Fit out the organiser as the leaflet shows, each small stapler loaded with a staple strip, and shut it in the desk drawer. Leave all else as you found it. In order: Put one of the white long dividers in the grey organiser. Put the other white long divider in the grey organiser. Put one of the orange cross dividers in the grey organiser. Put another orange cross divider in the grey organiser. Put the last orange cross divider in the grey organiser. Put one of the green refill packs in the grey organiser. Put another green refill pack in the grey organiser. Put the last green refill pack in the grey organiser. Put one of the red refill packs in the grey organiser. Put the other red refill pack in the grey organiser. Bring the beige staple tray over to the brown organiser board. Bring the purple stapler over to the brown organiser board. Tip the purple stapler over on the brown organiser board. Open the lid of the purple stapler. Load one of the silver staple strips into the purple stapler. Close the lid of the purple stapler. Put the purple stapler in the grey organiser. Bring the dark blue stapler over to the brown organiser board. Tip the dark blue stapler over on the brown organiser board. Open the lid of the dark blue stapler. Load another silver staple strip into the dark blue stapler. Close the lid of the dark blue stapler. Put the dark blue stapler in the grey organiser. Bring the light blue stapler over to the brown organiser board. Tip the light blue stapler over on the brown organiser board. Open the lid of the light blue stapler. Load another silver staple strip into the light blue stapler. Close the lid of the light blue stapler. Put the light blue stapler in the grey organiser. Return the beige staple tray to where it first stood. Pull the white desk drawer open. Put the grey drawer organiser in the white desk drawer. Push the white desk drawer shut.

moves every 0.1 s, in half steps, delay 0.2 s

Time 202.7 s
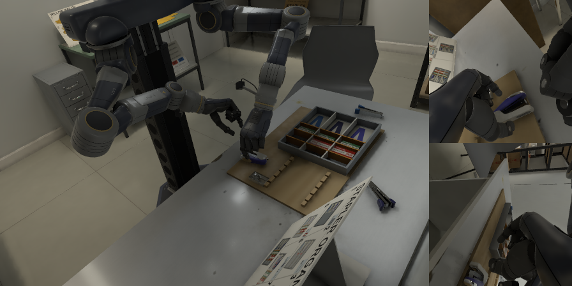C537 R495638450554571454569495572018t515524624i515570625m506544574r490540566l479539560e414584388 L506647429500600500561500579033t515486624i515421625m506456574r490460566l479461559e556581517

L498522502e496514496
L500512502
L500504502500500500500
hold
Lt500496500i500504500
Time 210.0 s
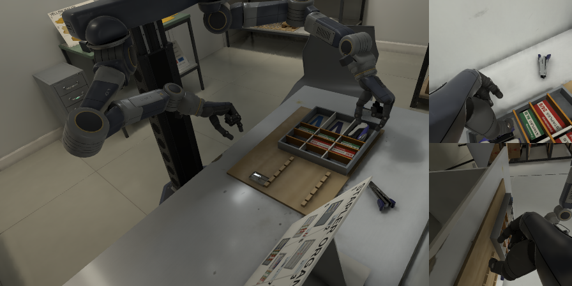C537 R494639439548571448577495564018t515524624i515570625m506544574r490540566l479539560e406584386 L592635419472593477434499575025t515481624i515426626m507456574r490460566l478460559e568577526

B530503438
B526503445
B520503457
B513502472
B505501488
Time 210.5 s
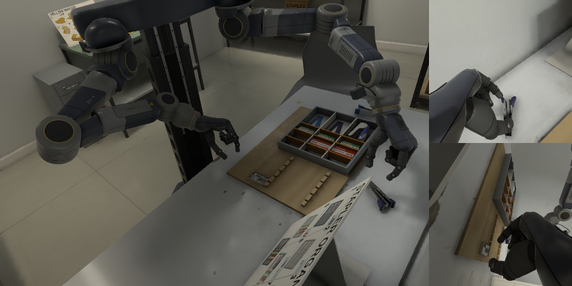C537 R488639418536571439589495546018t515524624i515570625m506544574r490540566l479539560e391584385 L580635377468593484452498588025t515481624i515426626m507456574r490460566l478460559e580577487

hold
hold
hold
hold
hold
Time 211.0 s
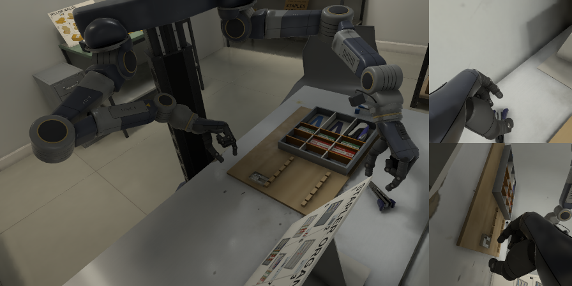C537 R487638417534571438590495544018t515524624i515570625m506544574r490540566l479539560e389584386 L578635374467593484454499589025t515481624i515426626m507456574r490460566l478460559e580577484

hold
hold
L500498508508476496500t500498500i500501500
L504500510514452492500e498456480
L504498510516442490500t500499500e494462470
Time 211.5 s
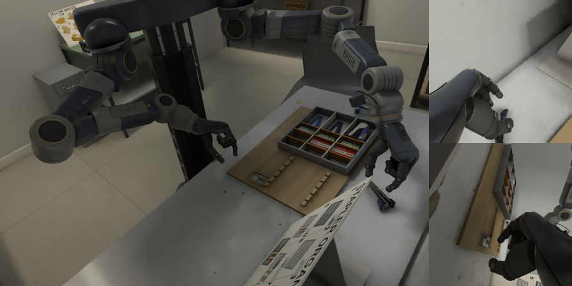C537 R487639416534571438590495544018t515524624i515570625m506544574r490540566l479539560e389584385 L578635374469594485448497585025t515481624i515426626m507456574r490460566l478460559e580573483

L504498512518438490500e487464458
L508496512518436490500e479468442
L508496510518434490500e471474430
L506500510518434490500e465486426
L504500510518434488500e457494421
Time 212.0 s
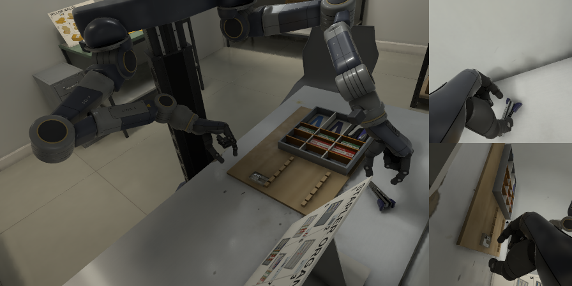C537 R487639416534571438590495544018t515524624i515570625m506544574r490540566l479539560e389584385 L581635377487598487409493541023t515480624i515427626m507456574r490460566l478460559e576564471

L506504510520436490500e451506421
L504508508518440492500e445516419
L502526508514458494500
L502548508
L502550506
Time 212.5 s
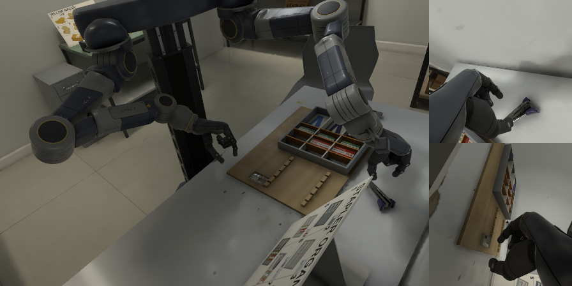C537 R487639416534571438590495544018t515524624i515570625m506544574r490540566l479539560e389584385 L583638379500600499401499486023t515480624i515427626m507456574r490460566l478460559e565566452

L500534504500500500500
L500516504
hold
hold
L496516502500500498500
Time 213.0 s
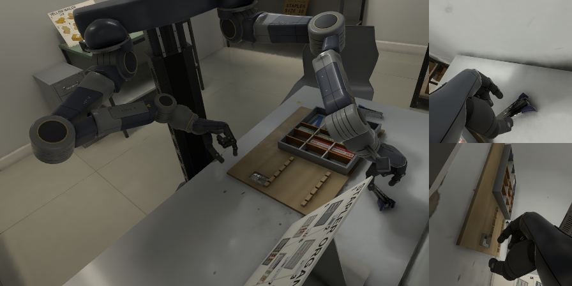C537 R487638416534571438590495544018t515524624i515570625m506544574r490540566l479539560e389584385 L584647380500600500401500485023t515480624i515427626m507456574r490460566l478460559e564571451

L496534502
L496536502
L498526502
L500514502
hold
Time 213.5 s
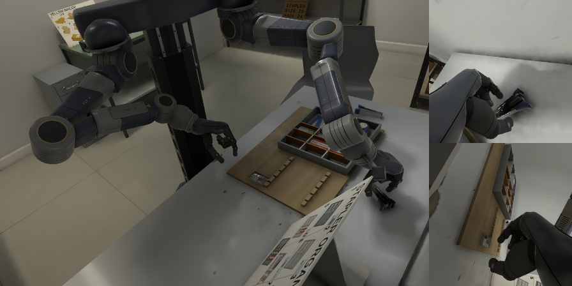C537 R487639416534571438590495544018t515524624i515570625m506544574r490540566l479539560e389584385 L583654380500600500401501485023t515480624i515427626m507456574r490460566l478460559e563576450

hold
L498498502t500496500i500506500
Lt500495500i500507500
Lt500495500i500507500
Lt500495500i500507500
Lt500496500i500507500
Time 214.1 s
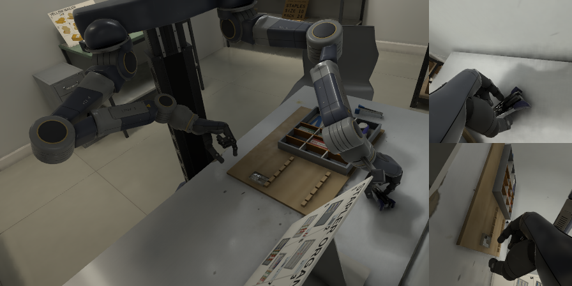C537 R487639416534571438590495544018t515524624i515570625m506544574r490540566l479539560e389584385 L583654380501600500401501485016t515475624i515433626m507456574r490460566l478460559e563576450

Lt500495500i501507500
Lt500499500i501503499
Lt500496499i501506498m500500499r500499499
L500496502m500500498r500500497l501500498e496494494
L500480502t500494499i500506499m500500497r500500497
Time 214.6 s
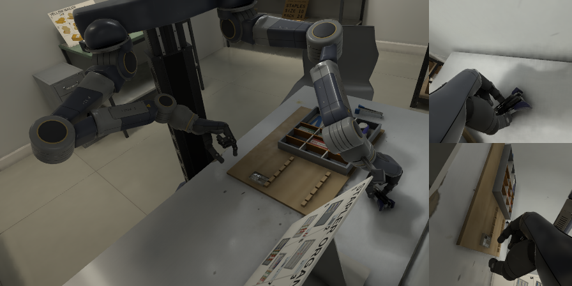C537 R487639416534571438590495544018t515524624i515570625m506544574r490540566l479539560e389584385 L584654380501600500401501485011t515473625i516439626m507456574r490460566l478460559e563576450

L498460502m500500497r500500497l501500498
L498446502
L500438502
L500436502e504464506
L500440502e502468502
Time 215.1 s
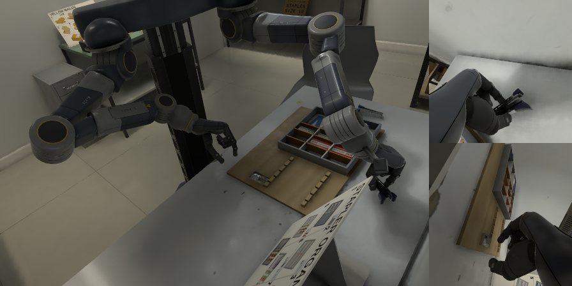C537 R487639416534571438590495544018t515524624i515570625m506544574r490540566l479539560e389584386 L583643380501600500401501485010t515473625i515439626m507456570r490460562l479460557e564570452

L498464502e500482502
L498488502
hold
hold
B498500504
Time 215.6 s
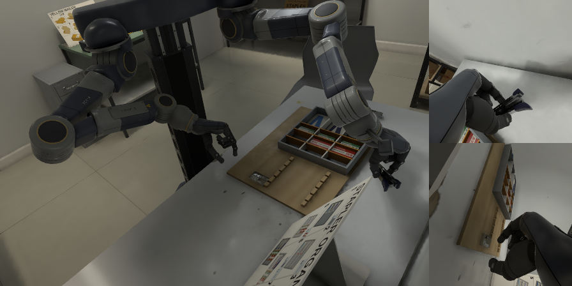C537 R487639416534571438590495544018t515524624i515570625m506544574r490540566l479539560e389584385 L584635380501600500401501485010t515473625i515439626m507456570r490460562l479460557e565565452

B493499516
B485497533
B478495548
Lt502495499m500500499r500499499l500500499 B473494558
B471494563
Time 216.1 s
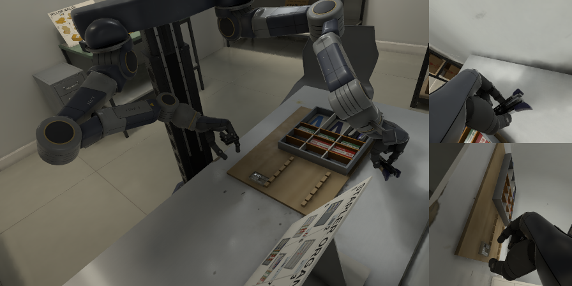C537 R490639424540571442585495552018t515524624i515570625m506544574r490540566l479539560e396584385 L590636397501600500403501476010t515473625i515439626m507456570r490460562l479460557e565565468

B471494564
B473494560
B477495551
B483497538
B490498522
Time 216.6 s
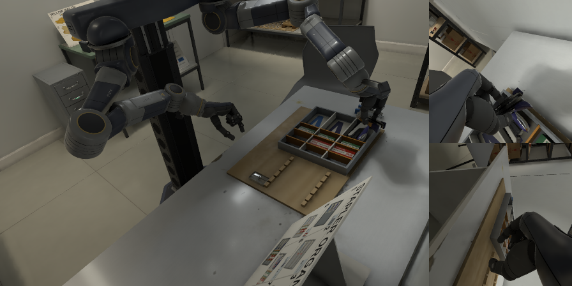C537 R495638447552571452571495570018t515524624i515570625m506544574r490540566l479539560e413584387 L598635444500600500411500454010t516473625i515440626m507456569r490459561l479460556e558565506

hold
hold
Lt500495499
hold
hold
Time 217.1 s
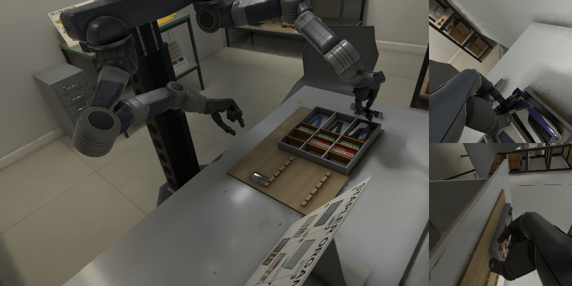C537 R496639450554571454568495573018t515524624i515570625m506544574r490540566l479539560e416584387 L599636451500600500413500451010t516473625i515440626m507456569r490459561l479460556e556565512

hold
hold
hold
L470500494500530500500
L440500487500558500500
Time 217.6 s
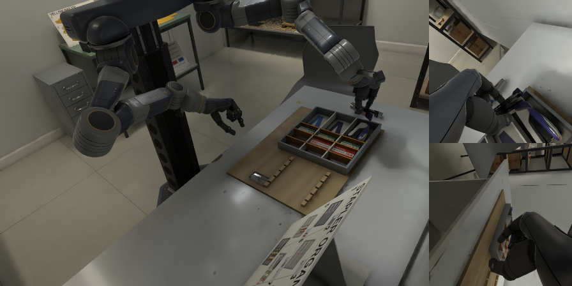C537 R496639451554571454568495573018t515524624i515570625m506544574r490540566l479539560e416584387 L599636451501600500413501451010t516473625i515440626m507456569r490459561l479460556e556565512

L430500487500566500500e511478544
L430500485500568500500e509480544
L430502483500568500500e506486538
L432502483498566500500e506492538
L432504485498566502500e504494534
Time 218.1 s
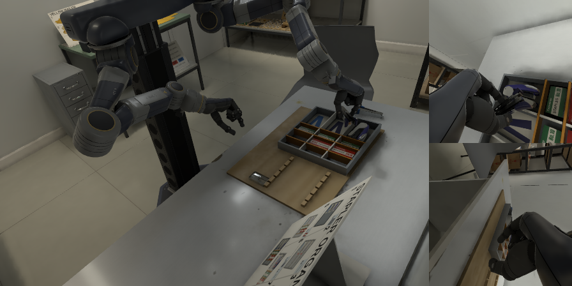C537 R496638451554571454568495573018t515524624i515570625m506544574r490540566l479539560e416584387 L581636447501600500401501511010t516473625i515440626m507456569r490459561l479460556e559560524

L430502485500568502500t499495499e502494528
L432502485500568500500e502498528
L432500483498566500500e502500524
L432502483500566502500e500494514
L432502485500568502500e500494512
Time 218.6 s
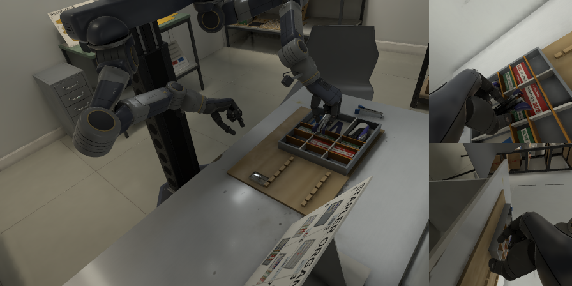C537 R496638451554571454568495573018t515524624i515570625m506544574r490540566l479539560e416584387 L562637442501600500427501569010t515473625i515440626m507456569r490459561l479460556e559558532

L432502485500568500500e500496506
L430504485500566500500e498492492
L432502483500566502500
L432500483500568502500
L432502483500568500500
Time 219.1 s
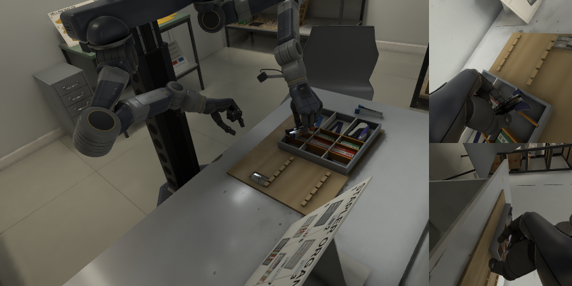C537 R496639451554571454568495573018t515524624i515570625m506544574r490540566l479539560e416584387 L543639437500600500484500599010t515473625i515440626m507456569r490459561l479460556e559556532

L432502483500568500500
L432502485500568500500
L432502485500568500500e498562466
L430504485500568500500t501494499e491556454
L434506485500564500500e485550444
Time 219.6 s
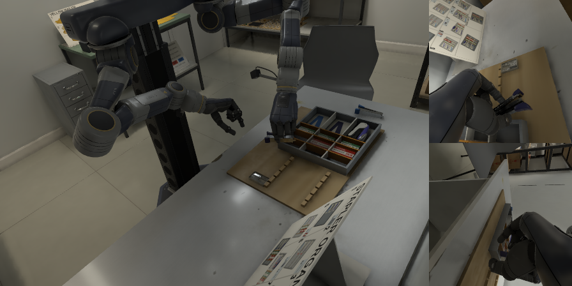C537 R496639451554571454568495573018t515524624i515570625m506544574r490540566l479539560e416584387 L524639432500600500547500588010t515473625i515440626m507456569r490459561l479460556e559569526

L454516491500546500500e485540454
L474526496498526500500e490528472
L488532500498512500500
L496534502
L500522502
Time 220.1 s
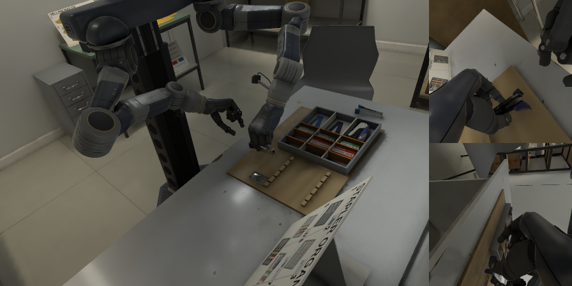C537 R496639451554571454568495573018t515524624i515570625m506544574r490540566l479539560e416584387 L513645429500600500576500565010t515472625i515439626m507456569r490459561l479460556e557579516

hold
hold
L500498500
hold
Rt500504500i500497500 L500500502
